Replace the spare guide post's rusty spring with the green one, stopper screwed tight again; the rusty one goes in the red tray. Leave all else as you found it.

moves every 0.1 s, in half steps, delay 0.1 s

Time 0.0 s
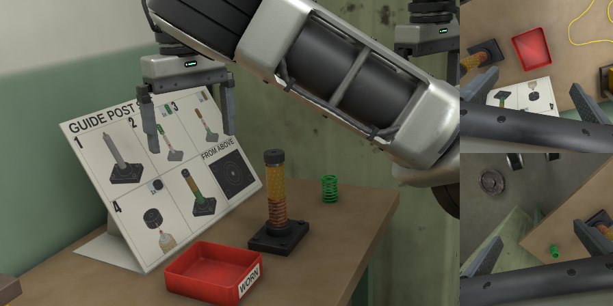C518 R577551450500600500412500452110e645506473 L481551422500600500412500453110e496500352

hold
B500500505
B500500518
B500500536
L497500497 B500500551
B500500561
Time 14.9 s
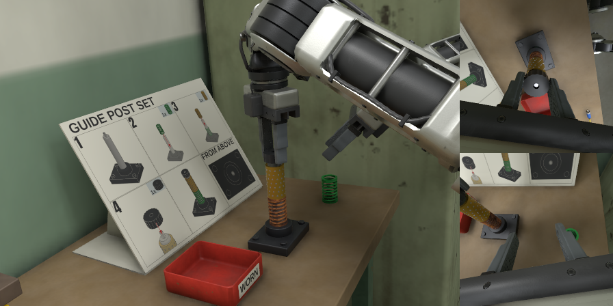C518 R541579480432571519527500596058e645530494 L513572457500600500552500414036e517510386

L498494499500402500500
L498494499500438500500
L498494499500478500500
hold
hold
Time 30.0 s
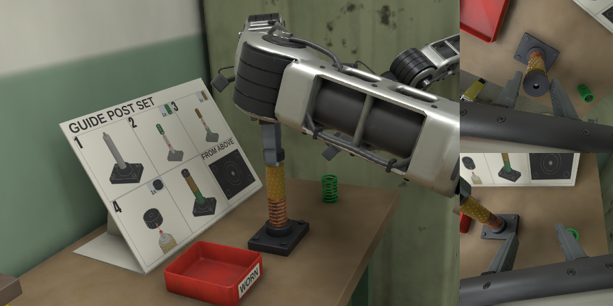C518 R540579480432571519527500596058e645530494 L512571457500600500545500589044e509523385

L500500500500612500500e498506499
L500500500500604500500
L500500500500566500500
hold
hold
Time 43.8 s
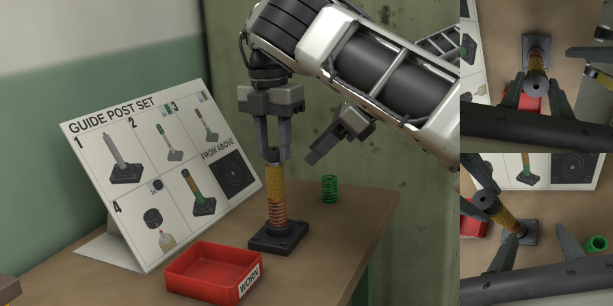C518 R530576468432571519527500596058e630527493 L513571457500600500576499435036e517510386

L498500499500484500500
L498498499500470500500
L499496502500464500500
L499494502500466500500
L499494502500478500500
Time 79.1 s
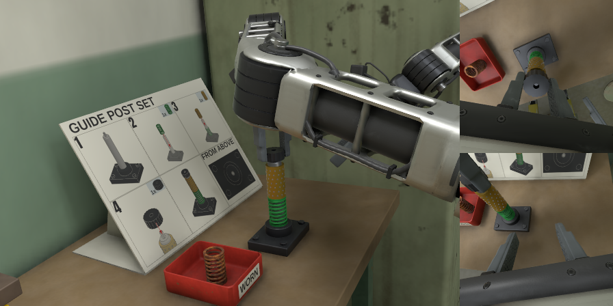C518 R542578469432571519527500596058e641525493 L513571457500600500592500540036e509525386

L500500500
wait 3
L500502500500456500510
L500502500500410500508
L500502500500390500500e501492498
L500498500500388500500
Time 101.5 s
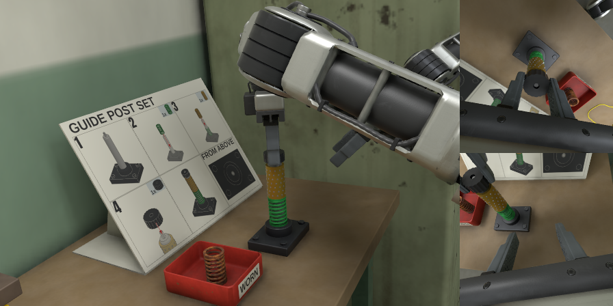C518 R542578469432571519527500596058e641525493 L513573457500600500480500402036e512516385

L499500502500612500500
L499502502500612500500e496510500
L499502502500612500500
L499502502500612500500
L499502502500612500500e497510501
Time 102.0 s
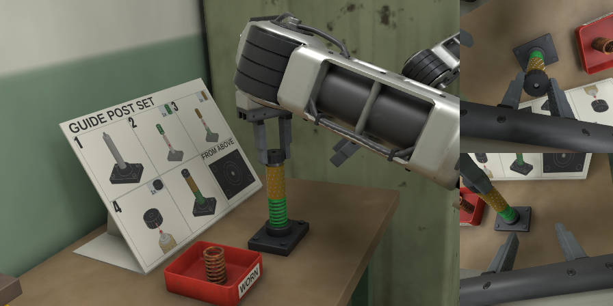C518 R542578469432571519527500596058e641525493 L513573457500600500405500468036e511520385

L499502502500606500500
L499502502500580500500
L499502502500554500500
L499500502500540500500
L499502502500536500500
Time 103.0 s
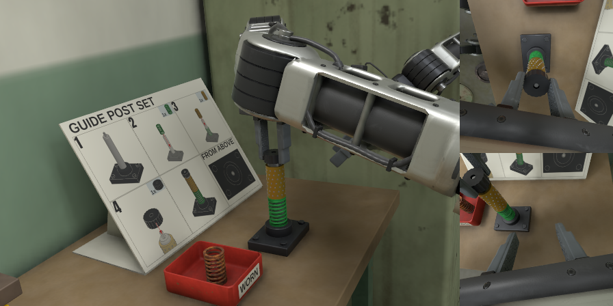C518 R542578469432571519527500596058e641525493 L513573457500600500433500574036e509523385

L499500502500564500500e500502500
L499500502500564500500
L499500502500562500500
L499500502500546500500
L499500502500530500500
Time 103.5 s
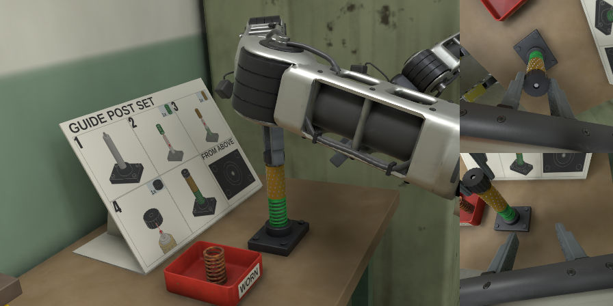C518 R542578469432571519527500596058e641525493 L513573457500600500484500599036e509524385

L499500502500524500500
L499500502500524500500
L500500500500498500500
hold
hold
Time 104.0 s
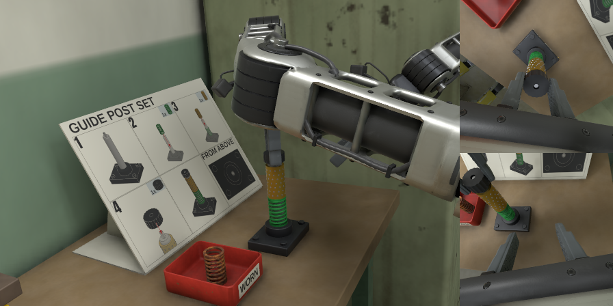C518 R542578469432571519527500596058e641525493 L512573457500600500494500600036e509525385

hold
hold
L500500500500524500500
L500500500500550500500
L502500501500566500500
L502500501500570500500e501500498
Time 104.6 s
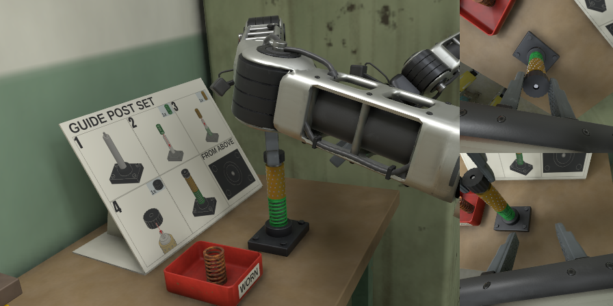C518 R542578469432571519527500596058e641525493 L512573457500600500522500598037e509526385

L500500500500568500500
L500500500500562500500
L500500500500538500500
L500500500500516500500
L500500500500506500500
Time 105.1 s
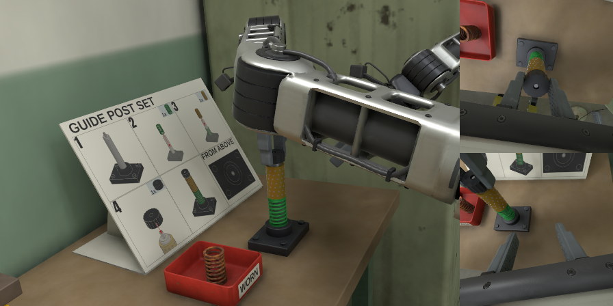C518 R542578469432571519527500596058e641525493 L512573457500600500559500581037e509527386

hold
L501500498500504500533
hold
hold
hold
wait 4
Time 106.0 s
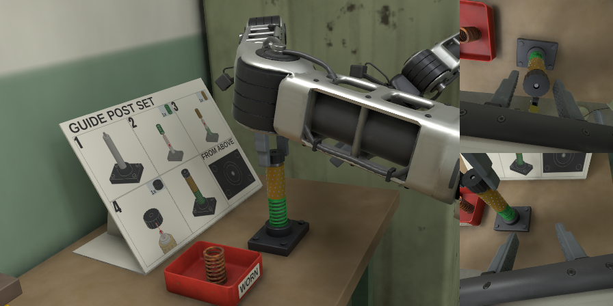C518 R542578469432571519527500596058e641525493 L513573457500600500560500580069e508527386

L499498502
L500478500
L501456498
L506432490
L513420473e501454481
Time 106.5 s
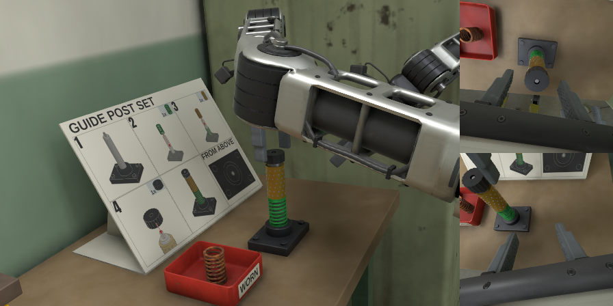C518 R542578469432571519527500596058e641525493 L513566457500600500561500580069e510523385

L523430449e485456457
L528452432e472470443
L526472437
L520484456
L511492479
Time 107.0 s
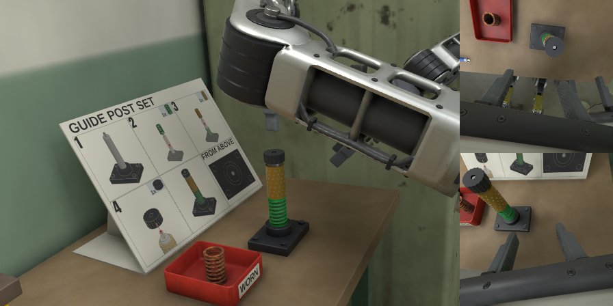C518 R542578469432571519527500596058e641525493 L519552443500600500561500580069e504515374

L503498493
hold
hold
hold
hold
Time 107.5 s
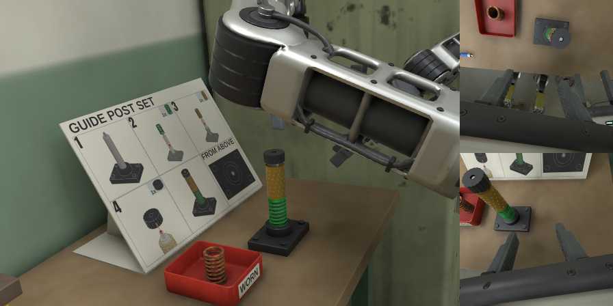C518 R542578469432571519527500596058e641525493 L519551441500600500560500580069e504515373

hold
hold
hold
hold
hold
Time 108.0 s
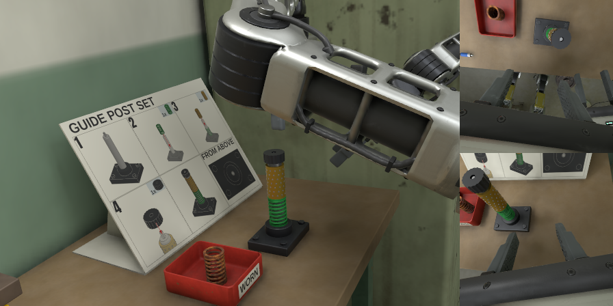C518 R542578469432571519527500596058e641525493 L519552441500600500560500580069e504515373

done
